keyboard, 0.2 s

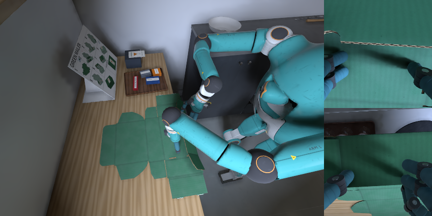R 111 655 436, -42 91 -8, 16 -2 -99, 63, tips 0 -41 145, 12 40 146, -12 39 147. L 63 689 316, 13 99 4, 15 2 -99, 80, tips 0 49 145, 12 -48 147, -12 -48 146. Base. Camera 1508, 0 80 60, 100 0 0

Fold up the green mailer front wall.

R> d13 r19 s2 e2 l4 z5 middle 0 2 0 L> x15
